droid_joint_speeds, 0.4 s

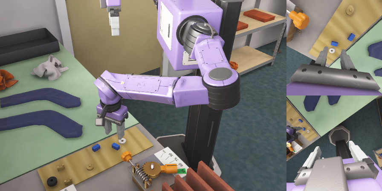R joints 136 8 81 94 102 105 -133, 352 70 364, 0 0 -100, 0 -100 0, 94. L joints 103 86 64 122 -65 -94 -65, 393 355 85, -3 -5 -100, 78 -62 0, 42. Torso joints 729. Base. Camera 419 1063 749, -15 -80 -58, -98 18 0

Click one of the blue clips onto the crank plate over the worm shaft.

[0.00, 0.00, 0.00, 0.00, 0.00, 0.00, 0.00, 0.00, -0.03, -0.02, -0.05, 0.02, -0.15, 0.08, -0.09, 0.55, 0.000, 0.000, 0.000, 0.000]
